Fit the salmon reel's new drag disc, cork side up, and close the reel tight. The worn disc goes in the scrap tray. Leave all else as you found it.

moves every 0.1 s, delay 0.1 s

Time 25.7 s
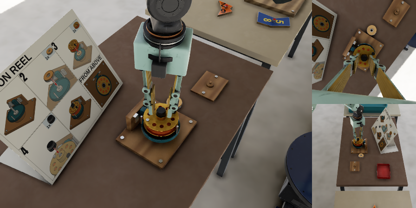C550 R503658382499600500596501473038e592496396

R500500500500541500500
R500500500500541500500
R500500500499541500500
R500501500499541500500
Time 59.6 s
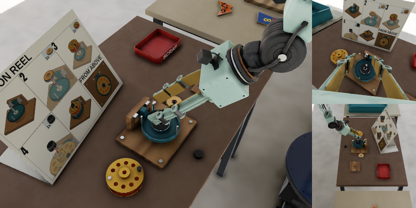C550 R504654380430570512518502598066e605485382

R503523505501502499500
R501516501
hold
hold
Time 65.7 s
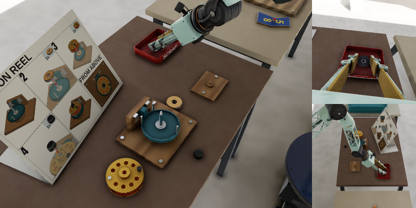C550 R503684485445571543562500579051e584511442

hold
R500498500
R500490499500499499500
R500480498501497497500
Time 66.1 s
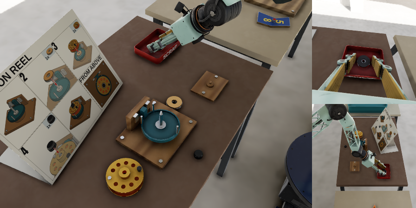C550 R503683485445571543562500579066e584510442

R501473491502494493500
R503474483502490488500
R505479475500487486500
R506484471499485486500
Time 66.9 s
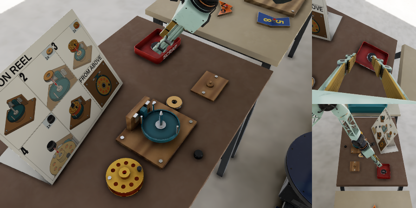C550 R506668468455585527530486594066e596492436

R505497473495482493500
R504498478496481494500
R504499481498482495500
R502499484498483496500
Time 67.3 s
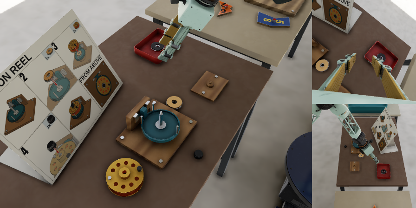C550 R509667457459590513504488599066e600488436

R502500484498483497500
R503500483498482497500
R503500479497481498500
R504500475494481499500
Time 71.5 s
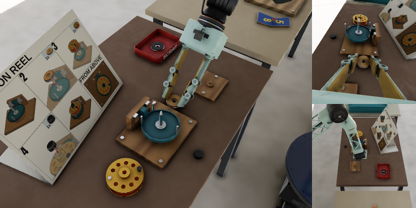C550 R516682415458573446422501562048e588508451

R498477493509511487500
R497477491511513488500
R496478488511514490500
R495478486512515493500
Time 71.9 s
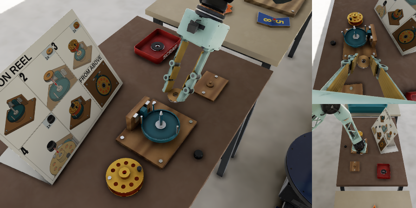C550 R516673413464584459432507573048e595494438

R494479485512516496500
R493480483511516498500
R493482483509517500500
R494483483507518501500
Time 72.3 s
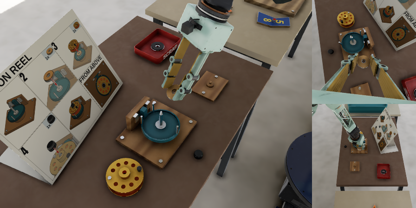C550 R514664407464591480450500587048e602484421

R495486485505518503500
R495488487503517503500
R496492489501515503500
R498494491500512502500
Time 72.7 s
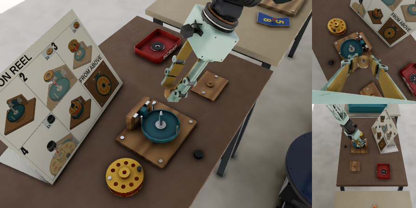C550 R511657400458591497477493597048e606479406

R492491492499510504500
R507504494499510502500
R488484487501510507500
R469473496500500507500
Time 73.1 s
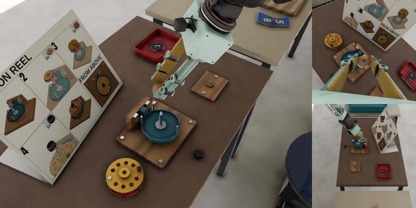C550 R513657397457590501488493599048e607478403

R561555510500501487500
hold
R556561510501502489500
hold
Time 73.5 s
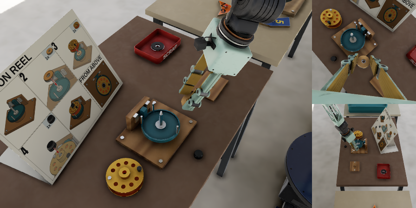C550 R513660399457590502491494599048e607480403

R436440492502499513500
hold
R490505499505499500500
R330361474503496535500 B500500500
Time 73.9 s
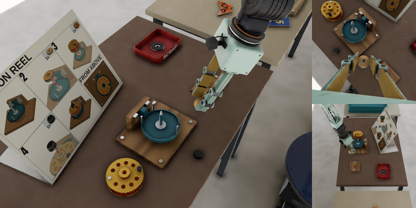C550 R537673402473596499492499600047e608479405

hold
R305304466504496544490
R511489497501500502460 B500500500
R427472501499500508460 B503499497
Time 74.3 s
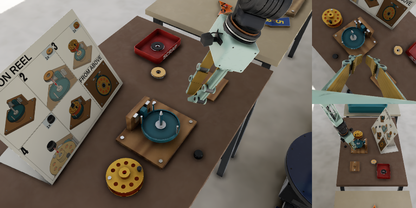C550 R532666400465594501490495599034e605482404

hold
hold
hold
hold
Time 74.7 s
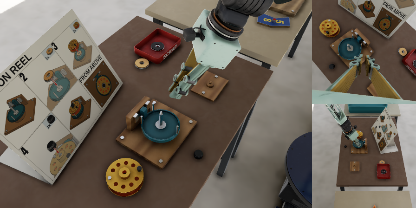C550 R515661401460592501491496600000e606480405

R489496509499498501540
R488498518497495501540
R482497533495493501540
R477499543494491501540
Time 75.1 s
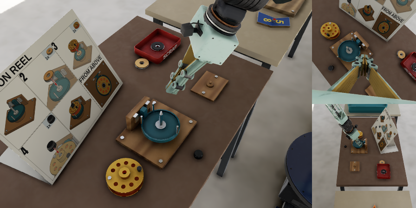C550 R512659404459591498488496599004e606480409

R475499549495487502540
R474498551496484503534
R474500551497482503500
R475503551498481503500
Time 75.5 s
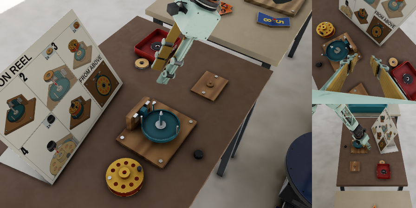C550 R502659425459590484468502595066e601486433

R476505550499481504500
R477507548500481504500
R477510546501482503500
R478513543502482503500
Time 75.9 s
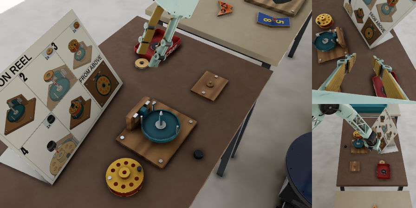C550 R492661446463588472443502582066e595497451

R481519537502482502500
R485524530502483501500
R491524518502487500500
R496518509502492501500
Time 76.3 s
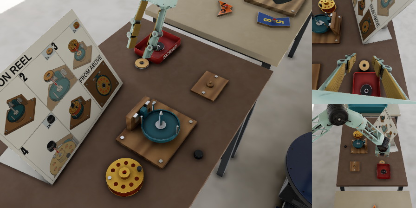C550 R485670460471589465423500564066e588513462

R499509502501496501500
hold
hold
R500500499
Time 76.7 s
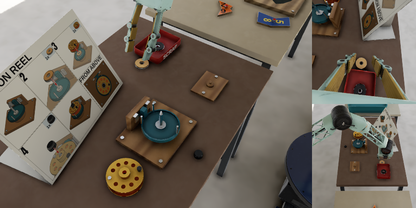C550 R484673462473589464419500559066e587516463

hold
hold
R504507500
R507515501501501499500
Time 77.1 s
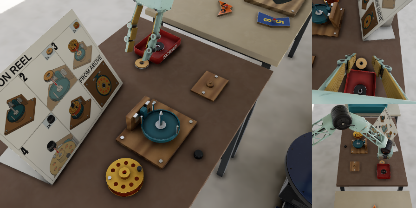C550 R484673461473589464420499560066e587515463

R507521501
R503520500
R501519501
R500515500
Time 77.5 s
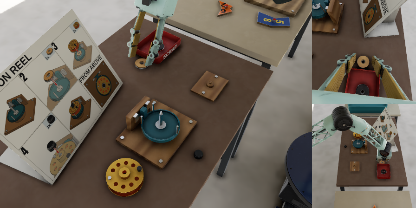C550 R486680462473590465420499560066e585518463

R501508500
hold
hold
R500501500500500500460
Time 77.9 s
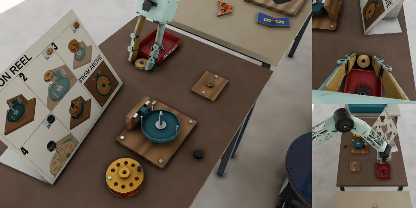C550 R487684462473590465420499560066e584521464

R500501500500500500460
R500500500500500500460
hold
R500501500500500500460
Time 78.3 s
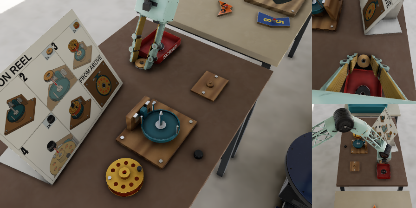C550 R487684462473590465420499560049e584521464

R500501500500500500490
R500501500500500500490
R500501500500500500490
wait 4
R500491499
R500480497
R503467487500499500500
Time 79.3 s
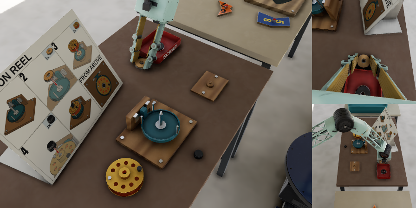C550 R486684462473590465420499560048e584520464

R505462476500498499500
R507464466501497499500
R508468460
R509472454499497499500
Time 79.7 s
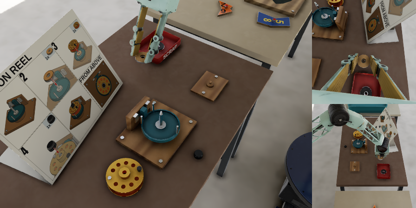C550 R489669453473590465419499559048e589508457

R510475452499497499500
R510478451499497499500
R509481450499497499500
R510483449499497499500
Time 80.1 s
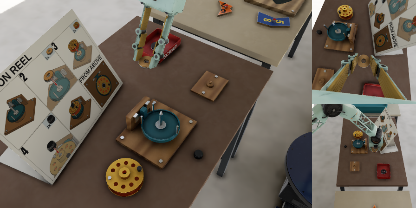C550 R493658431474590465417498556048e595495441

R511485449499497499500
R510486448499497499500
R511488448
R510492448499497499500
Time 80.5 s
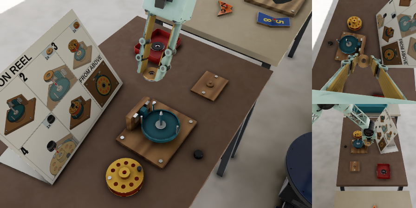C550 R497652412476590464416499554048e597490431

R511495448
R510501450499497500500
R509507454
R506512470
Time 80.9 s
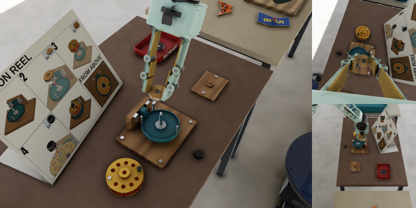C550 R501650391477590464414499551048e600486419

R503515486499499500500
R501511496
hold
hold
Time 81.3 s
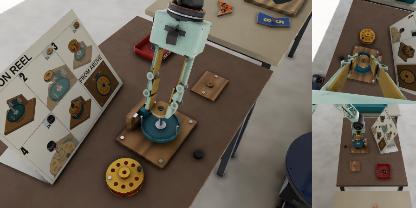C550 R503656382478590463413499550048e598489414

hold
hold
hold
R501503500
R502507501
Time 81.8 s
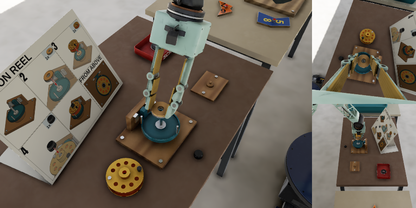C550 R503655382478590462413499550048e597489414

R502509501
R501509500
R500508500
R499508500
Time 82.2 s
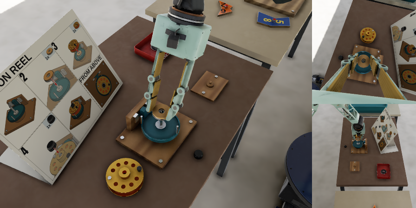C550 R504658382478590462413500550048e596490414

R500505500
hold
hold
hold
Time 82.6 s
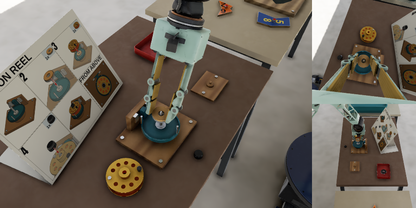C550 R504661382478590462413499550048e595492414

R500508500
R500516500
R500523500
R500521500
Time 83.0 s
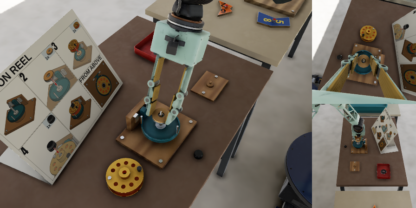C550 R504664382478590463413500550048e593494414

R500518500
R500513500
R500506500
hold
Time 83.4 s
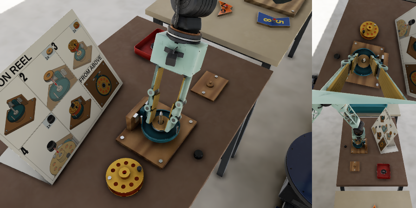C550 R503672382478590462413500550048e589498414

hold
R500502500500500500512
hold
hold
hold
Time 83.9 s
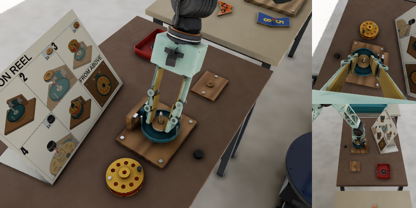C550 R504672382478590462413500550055e589499414

hold
hold
R500498500
R501489500
R501478500
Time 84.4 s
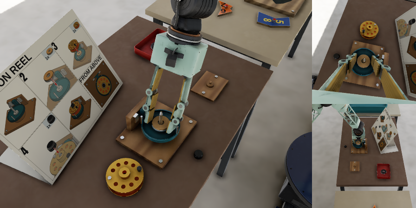C550 R504672382478590462413499550060e589499414

R500465500
R499460499
R497464496501505500500
R495473491501510501500
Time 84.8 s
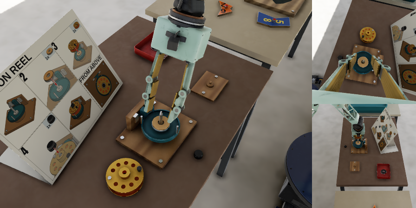C550 R503657382477590463414499550060e596491414

R491485484502515502500
R488495479502517502500
R486501476502518503500
R486503476502519504480
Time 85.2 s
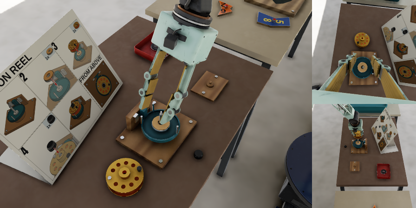C550 R499652375468590470426496568060e601485407

R486504477501519505500
R486505477501519505500
R485507477500519506500
R486506476500518506500
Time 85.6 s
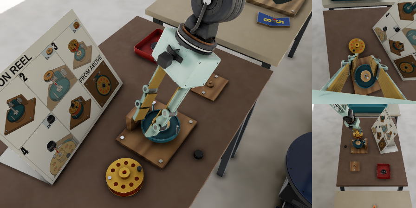C550 R494654366457588481448492585041e602486395

R488508480500516506500
R488506482500514506500
R488505482499513506500
R488507480498514507500
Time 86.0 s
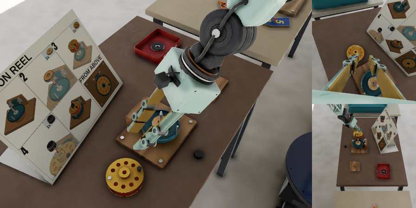C550 R489657358447585491468490594040e601490384

R487510479497515508500
R487513478496516509500
R488513480496517510500
R490516483496516510500
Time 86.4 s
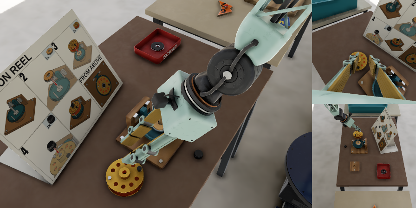C550 R483662349437578501494494600040e598498370

R492518485496515510500
R495517491497512508500
R497512495498508506500
R499506499499504503500
